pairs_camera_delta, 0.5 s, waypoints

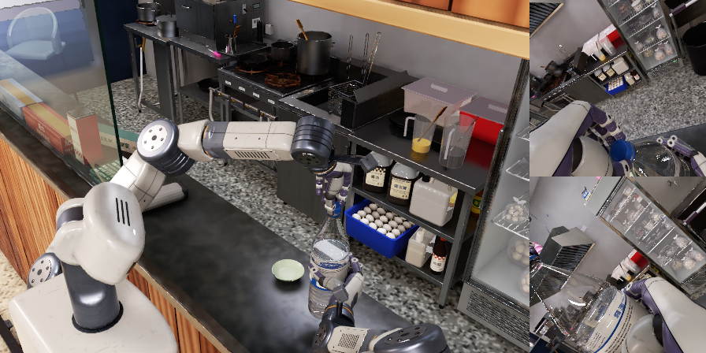R 146 195 1179, -44 -47 77, 90 -23 38, 76, tips 15 3 124, 21 94 126, 4 94 126, -13 94 121, -28 95 107. L 148 61 1095, -1 86 52, -48 45 -75, 23, tips 15 -28 124, 21 -66 126, 4 -65 125, -12 -59 122, -28 -61 109. Base. Camera 925, 0 -85 -52

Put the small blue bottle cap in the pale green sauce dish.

R: position x=+0 y=+0 z=-1 rotation rx=-0.1 ry=+0.4 rz=+0.5 grip=-14 thumb thumb_x=+0 thumb_y=+37 thumb_z=-5 index index_x=+0 index_y=-19 index_z=+1 middle middle_x=+0 middle_y=-11 middle_z=-1 ring ring_x=+0 ring_y=-6 ring_z=+1 little little_x=-1 little_y=-1 little_z=+0 | L: position x=+0 y=-1 z=-1 rotation rx=+0.5 ry=-24.0 rz=-14.8 grip=-15 thumb thumb_x=+4 thumb_y=-31 thumb_z=-12 index index_x=-1 index_y=+20 index_z=-7 middle middle_x=+1 middle_y=+10 middle_z=-4 ring ring_x=+0 ring_y=-1 ring_z=+0 little little_x=+0 little_y=-1 little_z=+0 | base forward=+0 left=+0 turn_left=+0.0
